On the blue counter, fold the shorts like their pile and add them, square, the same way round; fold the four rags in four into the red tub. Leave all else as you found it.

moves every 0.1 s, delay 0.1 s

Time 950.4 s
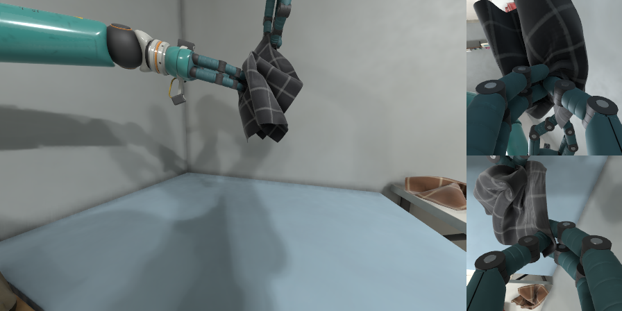C508 R524447346492594534492466594000t500499644i512504648m488500646e584430294 L504471342597525508497480598000t500507646i512496647m488497647e398471283 E495508

hold
hold
hold
hold
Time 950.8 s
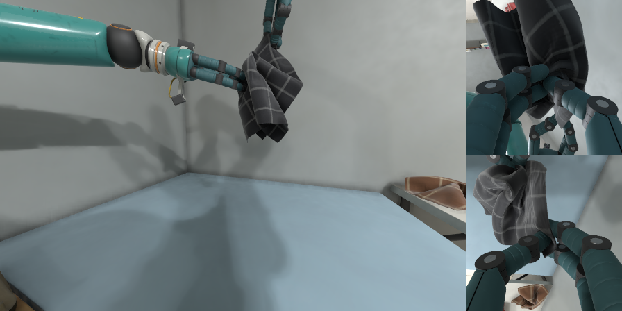C508 R524447346492594534492466594000t500499644i512504648m488500646e584430294 L504471342597525508497480598000t500507646i512496647m488497647e398471283 E495508

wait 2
L499502500t500473483i500520488m500522487
L499502500499500500500t500488492i500506495m500507494
L499503500t500508498i500488499m500488498
L499503501499500500500t500517500i500481500m500481499
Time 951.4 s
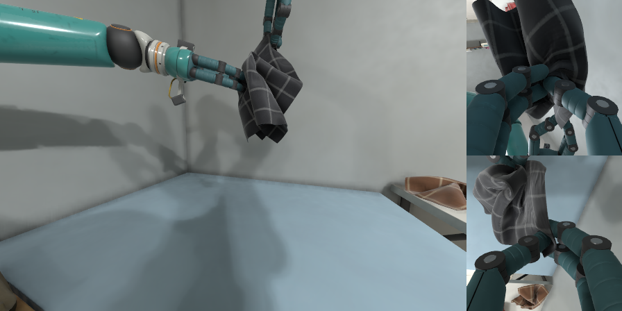C508 R524447346492594534492466594000t500499644i512504648m488500646e584430294 L504472342597525508497481598000t500507645i512496646m488497647e398472283 E495508

L499503501499500500500t500519501i500480501m500480500
L500502500499500499500t500515501
Lt500507500i500495500m500495500
L500501500499500499500t500500501
